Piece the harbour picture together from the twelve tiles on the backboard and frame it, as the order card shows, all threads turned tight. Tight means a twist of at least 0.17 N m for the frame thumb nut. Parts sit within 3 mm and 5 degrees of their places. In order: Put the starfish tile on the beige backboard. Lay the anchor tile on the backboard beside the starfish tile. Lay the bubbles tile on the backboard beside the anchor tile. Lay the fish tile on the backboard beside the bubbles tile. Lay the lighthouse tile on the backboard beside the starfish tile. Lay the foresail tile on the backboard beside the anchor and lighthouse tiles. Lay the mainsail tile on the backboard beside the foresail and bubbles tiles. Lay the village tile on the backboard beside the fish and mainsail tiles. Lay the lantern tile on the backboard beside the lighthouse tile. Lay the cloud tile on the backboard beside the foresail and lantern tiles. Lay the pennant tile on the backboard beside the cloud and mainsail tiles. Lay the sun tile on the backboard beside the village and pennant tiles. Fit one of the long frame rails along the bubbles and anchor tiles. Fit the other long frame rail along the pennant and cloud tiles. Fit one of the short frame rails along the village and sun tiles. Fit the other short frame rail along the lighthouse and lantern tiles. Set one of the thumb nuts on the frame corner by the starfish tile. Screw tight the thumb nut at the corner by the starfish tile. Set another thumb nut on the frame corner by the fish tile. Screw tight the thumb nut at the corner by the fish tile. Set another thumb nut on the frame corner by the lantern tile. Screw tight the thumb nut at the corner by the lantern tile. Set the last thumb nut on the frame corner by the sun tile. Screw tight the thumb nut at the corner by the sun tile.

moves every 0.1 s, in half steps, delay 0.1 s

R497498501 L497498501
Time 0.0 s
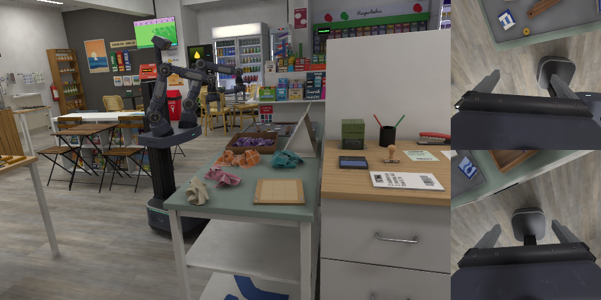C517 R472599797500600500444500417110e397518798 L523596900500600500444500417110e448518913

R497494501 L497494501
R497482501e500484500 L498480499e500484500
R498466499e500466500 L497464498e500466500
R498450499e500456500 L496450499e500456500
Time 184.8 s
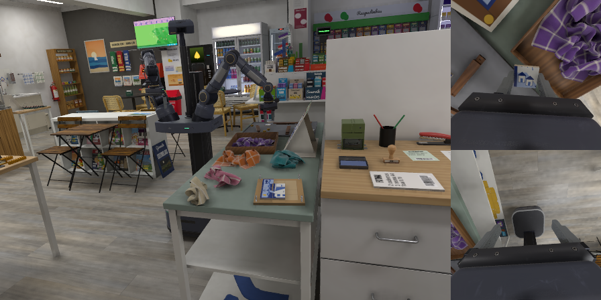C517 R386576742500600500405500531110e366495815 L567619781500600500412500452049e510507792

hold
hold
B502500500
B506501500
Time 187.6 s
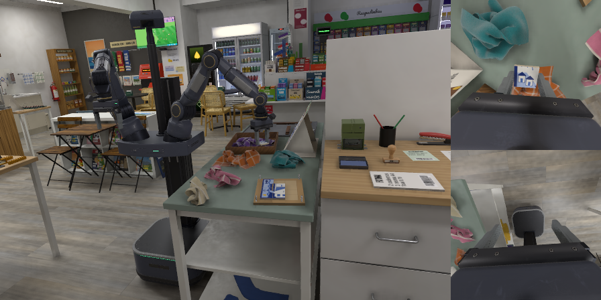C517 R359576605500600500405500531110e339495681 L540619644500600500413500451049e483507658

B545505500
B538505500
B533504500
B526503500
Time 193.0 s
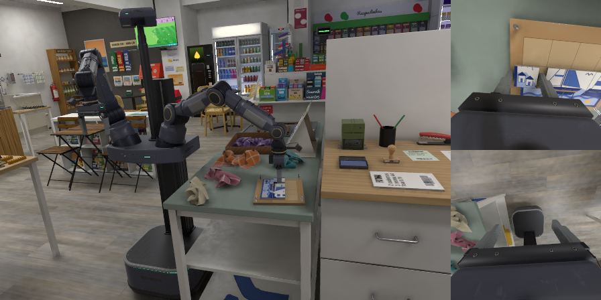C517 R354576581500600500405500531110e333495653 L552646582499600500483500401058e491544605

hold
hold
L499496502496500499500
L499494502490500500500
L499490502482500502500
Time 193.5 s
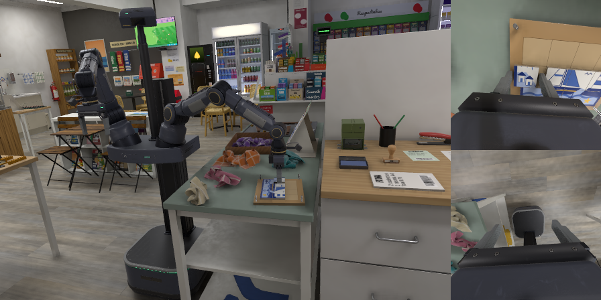C517 R354576581500600500405500531110e333495653 L552646582500600498483498401057e491543605

L498490503478500504500
L498492503483500503500
L497494501491500503500
L497496493
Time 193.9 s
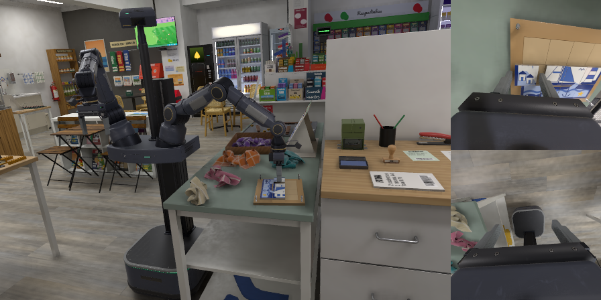C517 R354576581500600500405500531110e333495653 L552645582497599485483485403057e493540611

L497498491
L495498487
L496498485
L497498486
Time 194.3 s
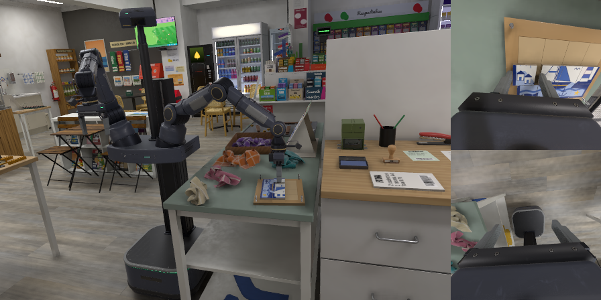C517 R354576581500600500405500531110e333495653 L551644579497599485483484403057e493540610

L497498491
L498498496
hold
L499498502
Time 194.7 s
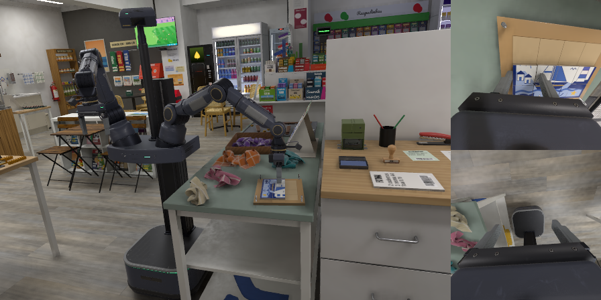C517 R354576581500600500405500531110e333495653 L551644577497599485483484403057e493541609

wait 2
L498496503501500498500
L499490504504500498500
L499482504509500497500
L499474504516500498500
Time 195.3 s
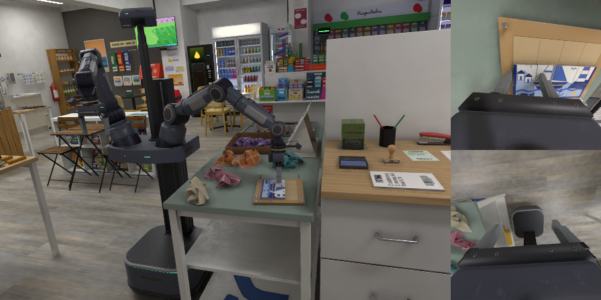C517 R354576581500600500405500531110e333495653 L551643578498599488483488402057e491540608

L499470509518500498500
L499466519517504497500
L499462538509510497500
L497456558506516499500
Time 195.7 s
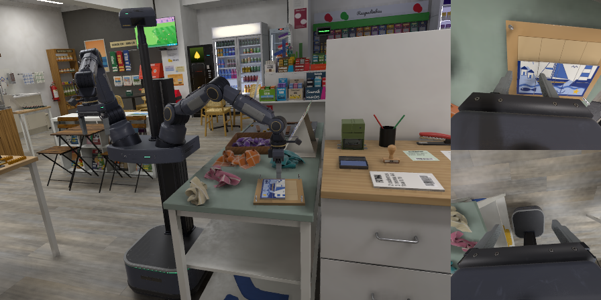C517 R354576581500600500405500531110e333495653 L551637580500600499481499402057e489539606

L497450580503522499500
L497446594500528500500
L496444603500530500500
L497446609500532500500
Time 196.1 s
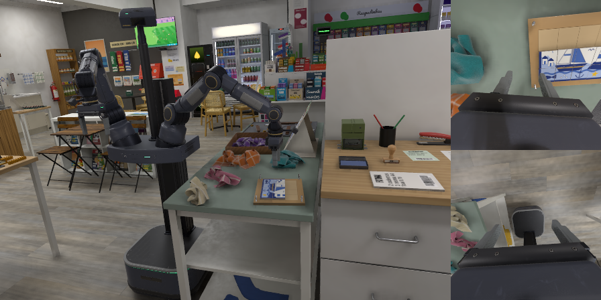C517 R354576581500600500405500531110e333495653 L551627597500600500464500407057e487527613

L496454606500532500500
L495460600500530500500
L496468589500526500500
L496476567502520501500
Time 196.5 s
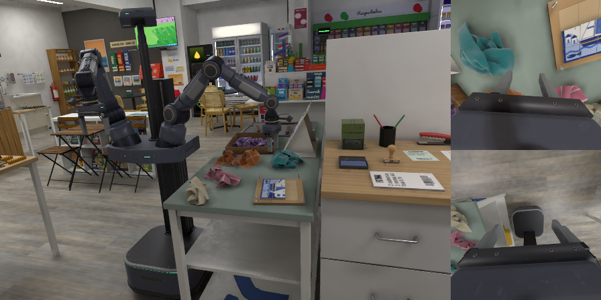C517 R354576581500600500405500531110e333495653 L550617621500600500443500418057e485515627

L498486542502512501500
L499492523
L499496509500502500500
L499498504
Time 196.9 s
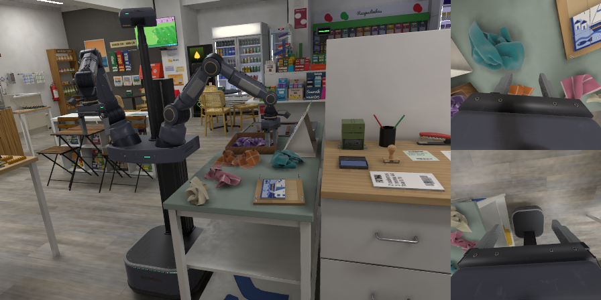C517 R354576581500600500405500531110e333495653 L550615626500600500438500422057e484513630

hold
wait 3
B497500500
B491500500
B484500500
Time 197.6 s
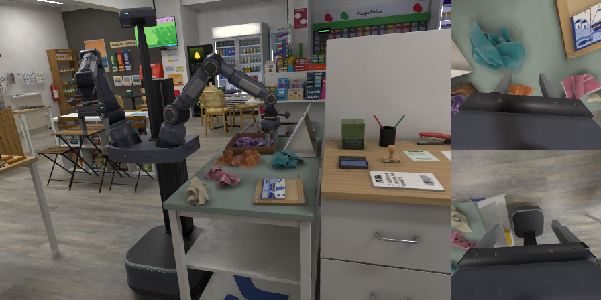C517 R354576581500600500405500531110e334495654 L550615627500600500438500422057e485513630

B477500500
B471500500
B465500500
B460500500
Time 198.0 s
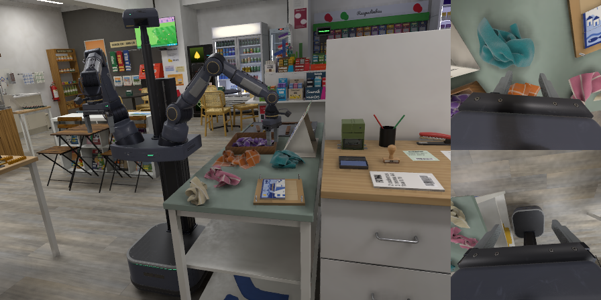C517 R357576590500600500405500531110e336495663 L553615635500600500438500422057e488513639

B454500500
L498498503 B449500500
B444500500
B440501501
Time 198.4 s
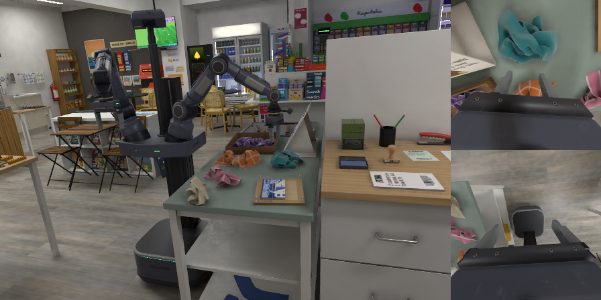C517 R363576608500600500405500531110e342495680 L559615653500600500438500422057e493513657

B437501501
B433500500
B428500500
B427500500
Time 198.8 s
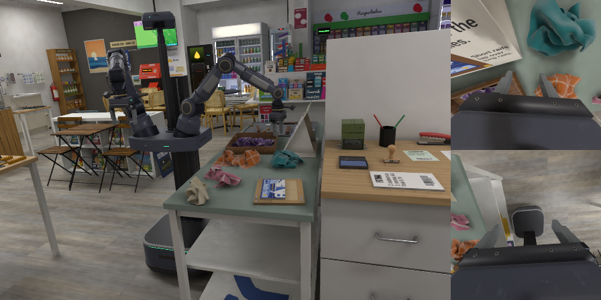C517 R371576633500600500405500531110e351495706 L567616679500600500438500422057e502513682

B427500500
B426500500
B424500501
B425500501
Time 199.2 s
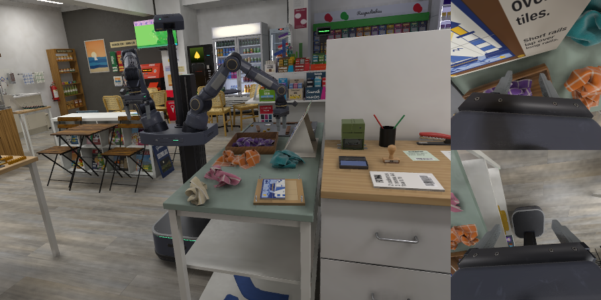C517 R381576663500600500405500531110e360495735 L576615708500600500438500422057e511513712

B427500500
B429501500
B430501500
B433500500
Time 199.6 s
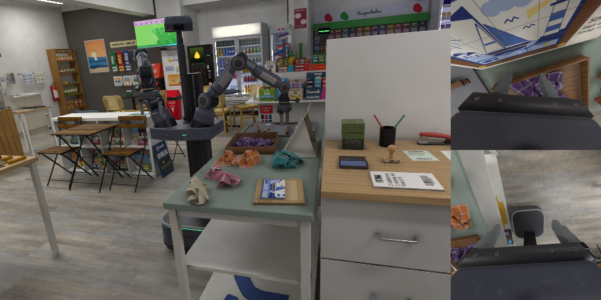C517 R391576693500600500405500531110e370495765 L586615739500600500438500422057e521513742

B435500500
B440500501
B443500501
B448500500
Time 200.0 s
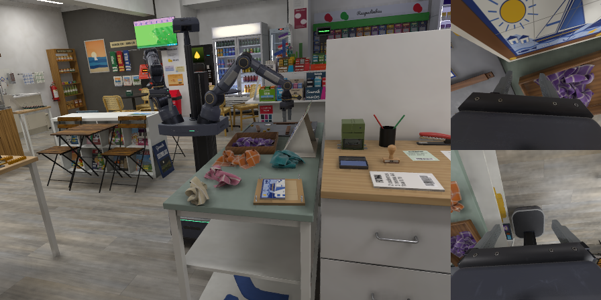C517 R400576722500600500405500530110e380495797 L596615769500600500438500421057e532513775

B454500500
B459500500
B465500500
B470500500
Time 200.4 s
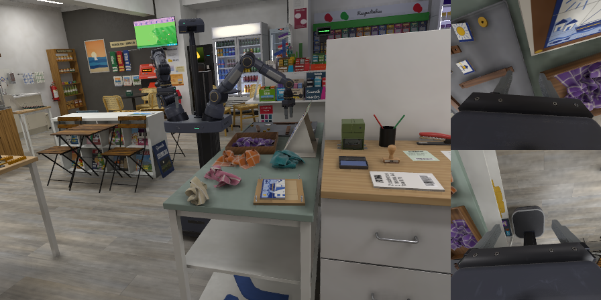C517 R406576739500600500405500530110e385495811 L601615785500600500438500421057e536513788

B476500500
B483500500
B489500500
hold
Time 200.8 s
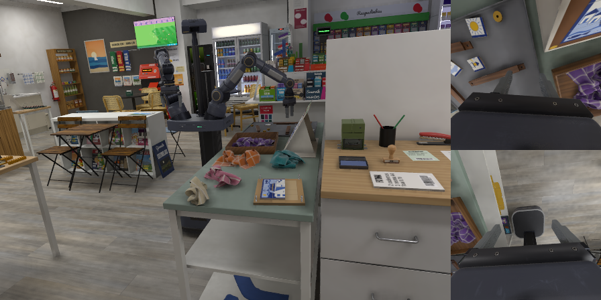C517 R409576749500600500405500530110e388495822 L605615796500600500438500421057e539513799

hold
hold
hold
hold
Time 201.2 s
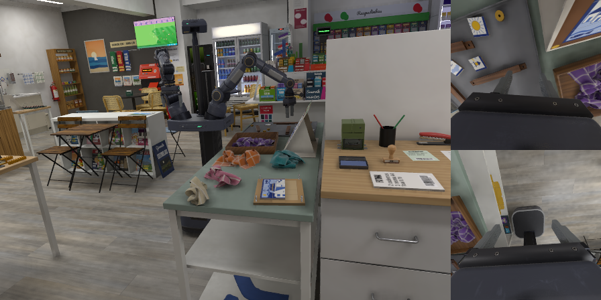C517 R409576749500600500405500530110e388495822 L605615796500600500438500421057e539513799

L501498506500504500500
L504500512500508500500
L513502528500520500500
L522506546500536500500
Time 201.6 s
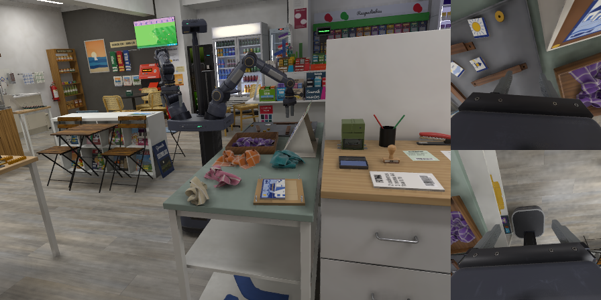C517 R409576749500600500405500530110e388495822 L606616798500600501435500424057e541514800

L533516566498554499500
L541524578498566499500
L544536585500572500500
L544544588500574500500
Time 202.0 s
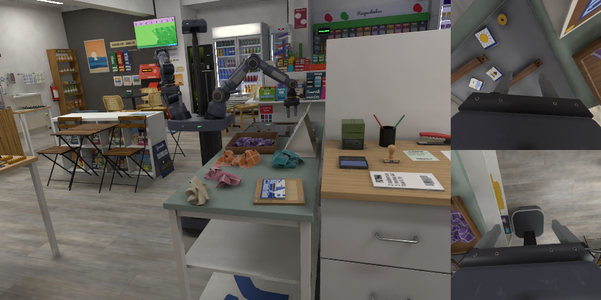C517 R409576750500600500405500530110e388495822 L613620811500600500410500456057e549520807

L546556589500574500500
L544560585500572500500
L537558571498562499500
L528548555499548497500
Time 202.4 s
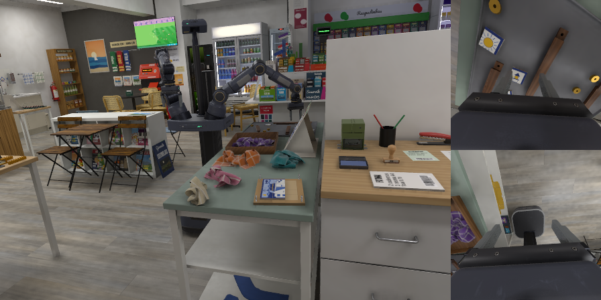C517 R409576750500600500405500530110e388495822 L623632829499600500400499508057e559532818

L516530533499528497500
L508514517500514500500
L503502507500506500500
hold
